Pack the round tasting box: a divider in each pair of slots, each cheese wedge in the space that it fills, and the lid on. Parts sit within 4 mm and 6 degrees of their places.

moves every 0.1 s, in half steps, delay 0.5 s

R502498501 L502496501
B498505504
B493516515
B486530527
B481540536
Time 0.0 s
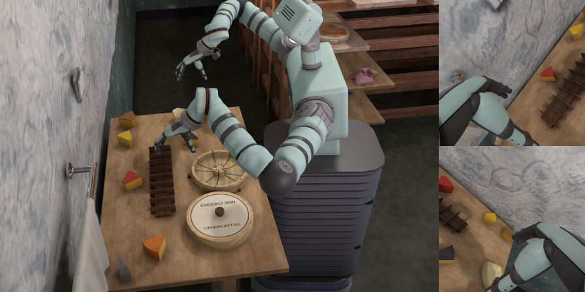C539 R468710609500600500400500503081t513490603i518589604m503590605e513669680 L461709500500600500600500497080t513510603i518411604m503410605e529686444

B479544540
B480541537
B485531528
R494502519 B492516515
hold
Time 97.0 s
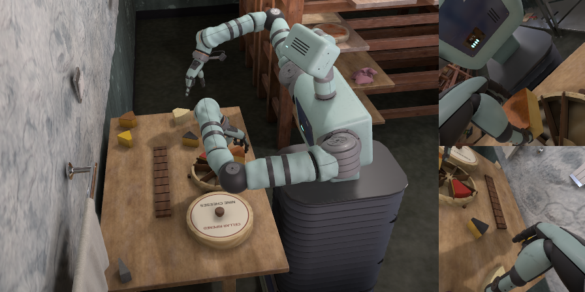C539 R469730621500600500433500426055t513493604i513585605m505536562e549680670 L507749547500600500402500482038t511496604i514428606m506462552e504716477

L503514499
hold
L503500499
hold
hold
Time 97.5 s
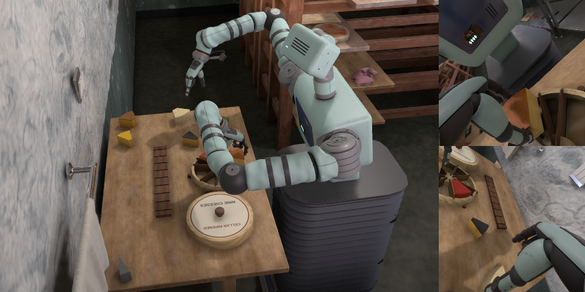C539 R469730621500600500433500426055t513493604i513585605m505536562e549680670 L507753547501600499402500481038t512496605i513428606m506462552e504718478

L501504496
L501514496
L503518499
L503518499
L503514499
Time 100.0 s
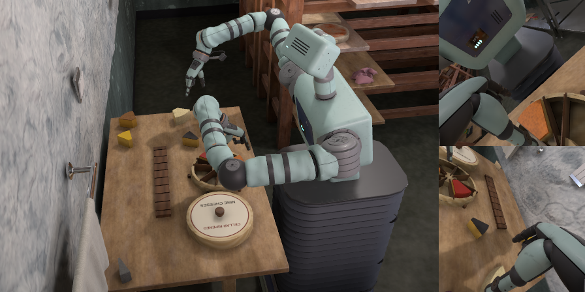C539 R469730621500600500433500426055t513493604i513585605m505536562e549680670 L507747547500600499402500482055t512507604i513415605m506464560e504714478

B498503490
B496508473
B494514457
B493518446
B492519442
B492517445
B494514455
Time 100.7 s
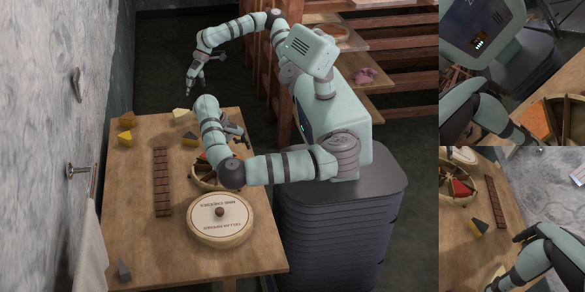C539 R470730622500600500432500427055t513493604i513585605m505536562e551680670 L507746547501600499402501483055t513507604i513415605m505463562e503713478

B496509471
B498504488
hold
hold
hold
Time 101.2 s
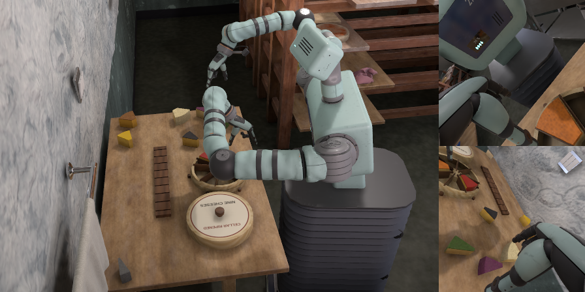C539 R493730636500600500419500441055t513493604i513585605m505536562e581680668 L514746555500600499400500502055t513507604i513415605m505463562e497713489

hold
L492496482502492501500
L476498463502482501500
L454498437504470500500
L436498412506458500500
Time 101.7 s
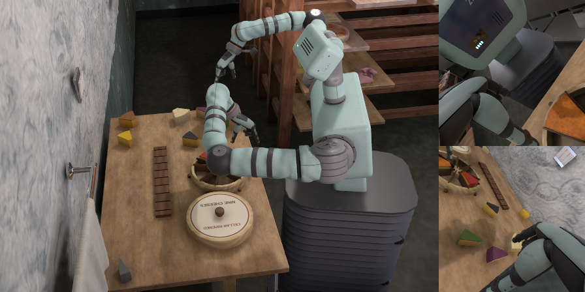C539 R498730640500600500416500446055t513493604i513585605m505536562e589681666 L516746558500600499400501508055t513507604i513415605m505463562e495713492

L428498398508452501500
L425496395507450503500
L423496396507450503500
L425498397507448503500
L425498397505448504500
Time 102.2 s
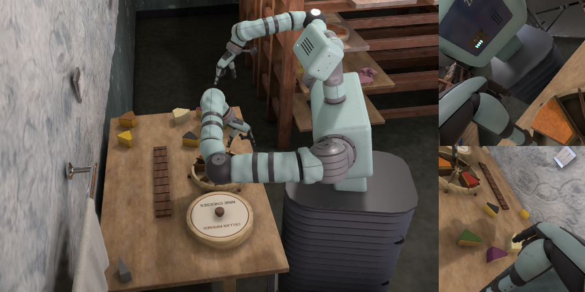C539 R499730640500600500416500446055t513493604i513585605m505536562e589680666 L510746550500600501400500494055t513507604i513415605m505463562e494714481

L425498397504450506500
L425498397504450506500
L425498397503448508500
L425498397503448508500
L425498397503448508500
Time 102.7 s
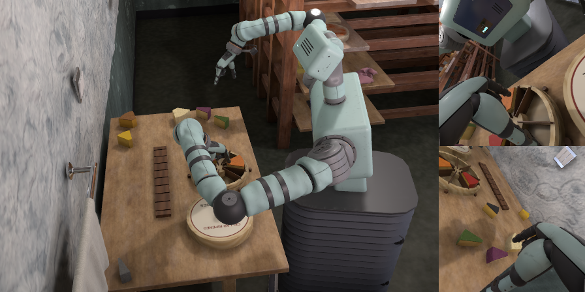C539 R499730639500600500416500446055t513493604i513585605m505536562e589680666 L488746522496600508415501447055t513507604i513415605m505463562e502717446

L424498399501448509500
L424498399501448509500
L423498401501448509500
L423498401501448509500
L423496401498448510500
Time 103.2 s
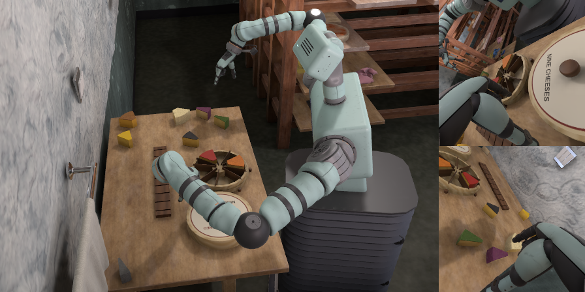C539 R498730639500600500416500446055t513493604i513585605m505536562e589680666 L466746494486599509451501413055t513507604i513415605m505463562e514715427

L424498403496448509500
L425504406496450509500
L431512414496454509500
L450532437497464507500
L469546464498478506500
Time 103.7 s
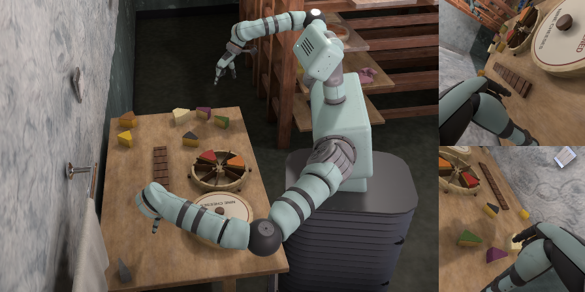C539 R498730639500600500416500446055t513493604i513585605m505536562e589680666 L444746465477597501498501400055t513507604i513415605m505463562e520714422

L485542483499490504500
L496528499
L500514504
L502504505498500499500
hold
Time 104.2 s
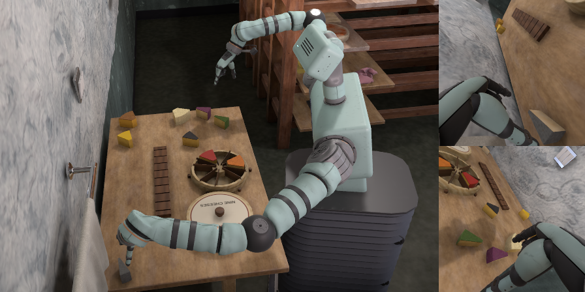C539 R498730639500600500416500446055t513493604i513585605m505536562e589680666 L425750440473596488541500409055t513507604i513415605m505463562e516715425

hold
hold
hold
L503496503
hold
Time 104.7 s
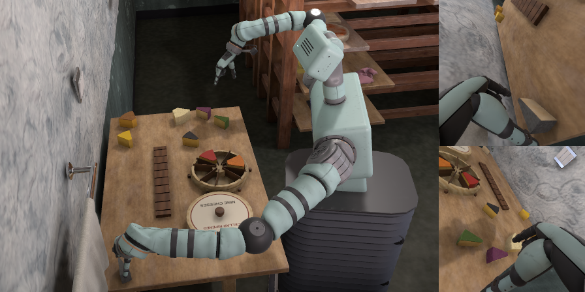C539 R498730639500600500416500446055t513493604i513585605m505536562e589680666 L423757438472595486545500411055t513507604i513415605m505463562e515718427

L501496503
hold
hold
L503510503t500497500i500502500
L503522503502498501500t500495500i500505500
L501520503t500495500
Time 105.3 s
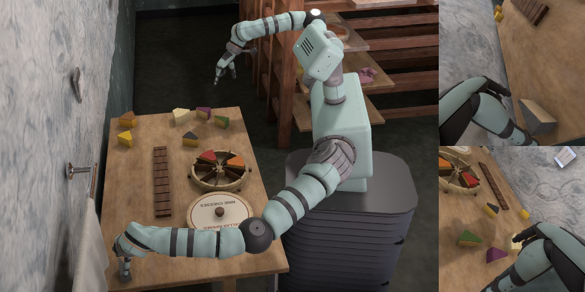C539 R498730639500600500416500446055t513493604i513585605m505536562e589680666 L423757438473595486545500411055t513507604i513415605m505463562e515718427

L502512501t500496500i500505500
L502506501t500495500i500505500
Lt500495500i500505500
Lt500495500i500505500
Lt500496500i500505500
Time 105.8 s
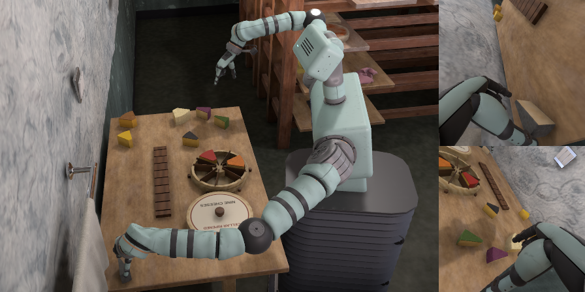C539 R498730639500600500416500446055t513493604i513585605m505536562e589680666 L422760439473595486546500411051t513504605i513418605m505463562e515720427

Lt500499500i500505500
Lt500497500
Lt500491500i500508500m500500497
Lt500486500i500511500
hold
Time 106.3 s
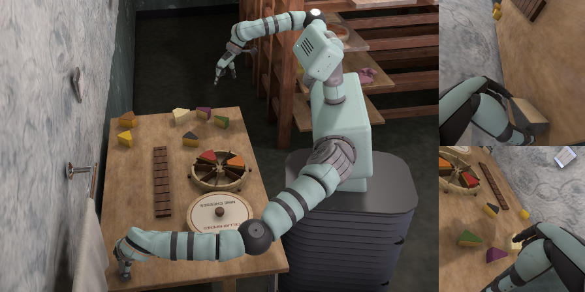C539 R498730639500600500416500446055t513493604i513585605m505536562e589680666 L422763439473595486546500411040t513497605i513425605m505463562e515721428

Lt500486500i501513500m500500497
L504494501500502500500i501514499
L510482508500506500500m500500497
L518470520499514502500m500500497
L534464544500532500500
L551468567500550500500
L563480585500562500500i501513499m500500498
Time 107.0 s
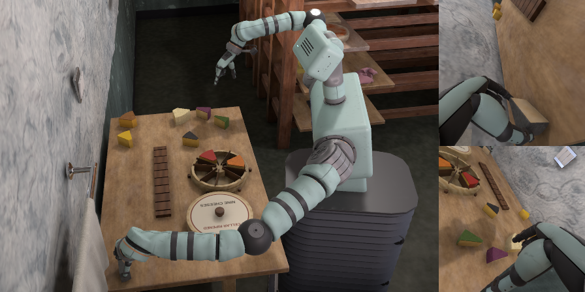C539 R498730639500600500416500446055t513493604i513585605m505536562e589680666 L422763439473595486546500411037t513495605i513427605m506463559e515721428

L566492589501564498500e499504502
L555500573501554498500
L539506554501540498500m500499499
L522514530503522499500
L509518510502508501500
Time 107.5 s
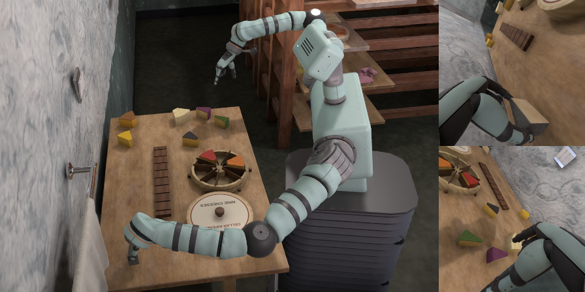C539 R499730639500600500416500446055t513493604i513585605m505536562e589680666 L431756451469595494517500402037t512496605i512428605m506463555e517720425

L504516501
L503512499
L503508499
L503506499
L502504501
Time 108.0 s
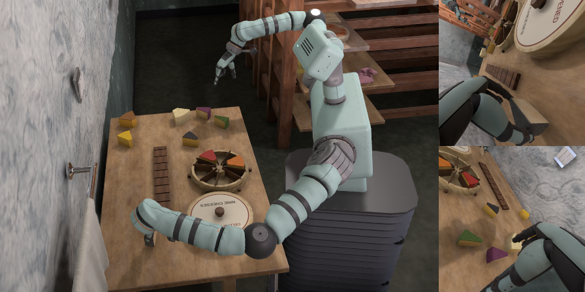C539 R498730639500600500416500446055t513493604i513585605m505536562e589680666 L441758466469595506481500402038t512496605i513428605m506462553e518722425

hold
hold
hold
L503498499t501493500i501506500
Lt499500500i500501500
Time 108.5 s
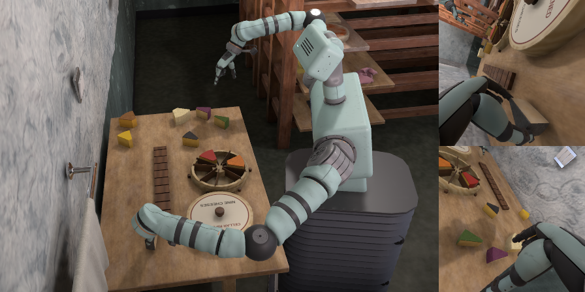C539 R498730639500600500416500446055t513493604i513585605m505536562e589680666 L441762466469595506480500402038t512496605i513428605m506462553e518724426

Lt500501500i500499500
Lt500502500i500499500
Lt500502500i500498500
L502490501t500503500i500497500
L502470501t500508500i500490500m500501503
L504450500i500490500m500500505
L504436500m500500505
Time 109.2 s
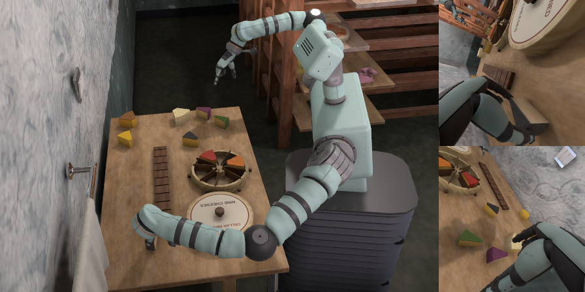C539 R498730639500600500416500446055t513493604i513585605m505536562e589680666 L441762466469595506480500402040t512497605i513427605m506462553e518724426

L503430499m500500505
L503450499m500501504
L502474501m500501504
L500488500
hold
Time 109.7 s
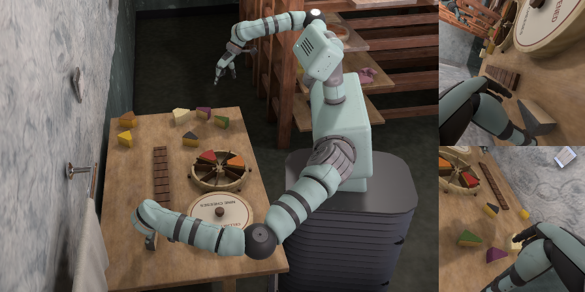C539 R498730639500600500416500446055t513493604i513585605m505536562e589680666 L441757466469595506480500402053t512505605i513417605m506463556e518722425

hold
hold
hold
hold
L503498499
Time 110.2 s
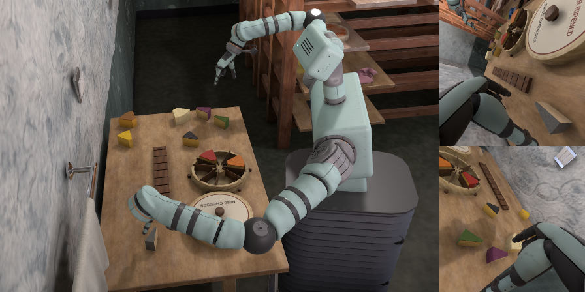C539 R498730639500600500416500446055t513493604i513585605m505536562e589680666 L441746466469595506480500402054t512506604i513415605m506464562e517717425

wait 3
Le499480497
Le500462494
Le500460496
Le496462499
Le497462501
Le497472503
L503496499
